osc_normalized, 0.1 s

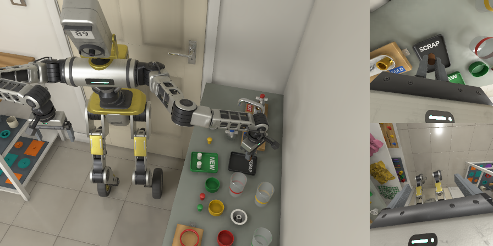R 388 -111 258, 0 0 -100, 0 -100 0, 110. L 307 642 78, 0 0 -100, 70 -71 0, 18. Camera 1116 371 1190, -66 -1 -75, -3 100 2

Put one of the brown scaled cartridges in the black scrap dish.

[0.000, 0.000, 0.000, 0.000, 0.000, 0.000, -1.00, -0.003, 0.002, -0.058, 0.000, 0.000, 0.000, 1.00]
